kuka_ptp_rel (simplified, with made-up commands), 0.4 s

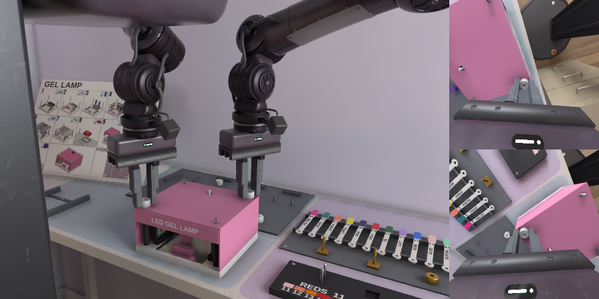R joints 71 9 -104 90 -72 -19 100, 366 23 103, 0 0 -100, -94 33 0, 19. L joints 75 37 -127 130 -60 -38 -107, 209 144 103, 0 1 -100, -97 25 0, 18. Torso joints 860. Base. Camera -205 -376 375, 75 61 -27, 63 -78 1

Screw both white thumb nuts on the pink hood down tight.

R: PTP_REL {A1 -0.89, A2 0.25, A3 1.07, A4 -0.03, A5 -0.84, A6 -0.81, A7 6.47}
R: GRIP(0.0)
L: PTP_REL {A1 -0.34, A2 0.33, A3 0.35, A4 0.02, A5 -0.13, A6 -0.24, A7 -6.96}
L: GRIP(0.0)
